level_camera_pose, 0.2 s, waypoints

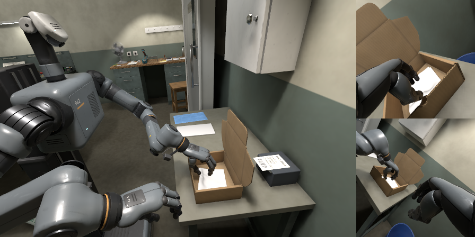R -73 400 256, 30 94 16, 83 -34 43, 28, tips 16 25 124, 26 69 125, 6 69 124, -15 70 121. L 66 529 501, 19 98 -4, -96 20 18, 28, tips 17 -25 123, 25 -68 124, 6 -69 125, -13 -40 66. Base. Camera 589, -4 47 88, 100 8 0
R482600314530594516583466543028t500500500i500500500m500500500r500500500 L516632375519598496404520518028t500500500i500500500m500500500r500500500 B500500500

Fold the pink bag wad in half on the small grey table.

L516624377517599496403517517028t500501500
